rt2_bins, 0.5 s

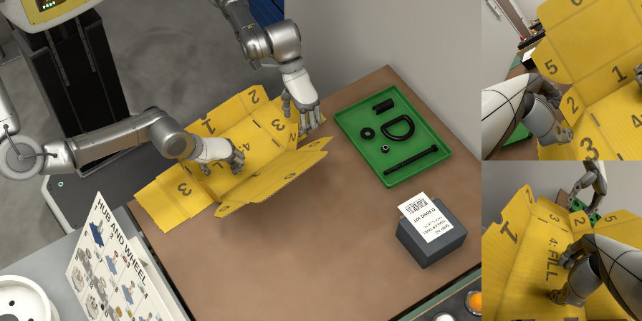R 517 133 18, 0 0 -100, 31 95 0, 49, tips 13 18 134, 25 83 135, 7 84 135, -11 84 132. L 547 351 67, -1 -15 -99, -100 -3 1, 50, tips 13 -18 134, 24 -84 135, 7 -84 135, -11 -85 131. Base. Camera 1428 -325 1646, -46 27 -85, 57 82 -5

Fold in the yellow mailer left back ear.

0 128 128 128 128 128 128 127 128 128 128 128 129 128 128 128 128 128 128 128 130 82 116 127 88 109 134 128 128 128 128 128 128 128 128 128 128 128 128 128 128 128
